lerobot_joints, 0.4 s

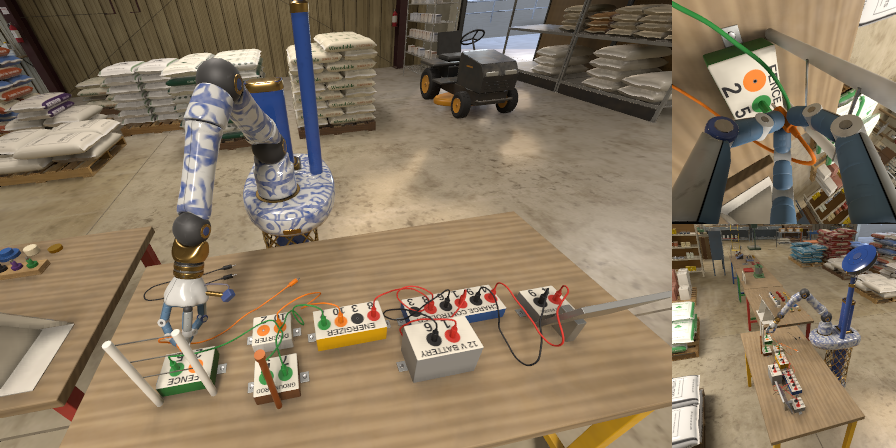R joints 12 38 -9 107 7 3 14, 608 -208 131, 48 -24 -84, 65 -55 53, 7, tips 0 -8 144, 12 5 145, -12 5 145. Torso joints 578. Base. Camera 1035 107 714, -80 8 -60, 14 99 -6
{"j1.pos": 11.7, "j2.pos": 37.5, "j3.pos": -9.1, "j4.pos": 107.3, "j5.pos": 7.2, "j6.pos": 3.1, "j7.pos": 13.7, "grip.pos": 5, "thumb_x.pos": 0.0, "thumb_y.pos": -8.3, "thumb_z.pos": 143.8, "index_x.pos": 12.3, "index_y.pos": 4.7, "index_z.pos": 144.8, "middle_x.pos": -12.3, "middle_y.pos": 5.0, "middle_z.pos": 145.3, "t1.pos": 578.1, "forward.pos": 0.0, "left.pos": 0.0, "turn_left.pos": 0.0}

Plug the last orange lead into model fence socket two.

{"j1.pos": 11.6, "j2.pos": 42.4, "j3.pos": -8.9, "j4.pos": 106.9, "j5.pos": 7.3, "j6.pos": -1.9, "j7.pos": 14.1, "grip.pos": 0, "thumb_x.pos": 0.0, "thumb_y.pos": -5.4, "thumb_z.pos": 142.8, "index_x.pos": 2.4, "index_y.pos": 0.8, "index_z.pos": 140.8, "middle_x.pos": -2.3, "middle_y.pos": 1.1, "middle_z.pos": 140.3, "t1.pos": 578.1, "forward.pos": 0.0, "left.pos": -0.2, "turn_left.pos": 0.0}
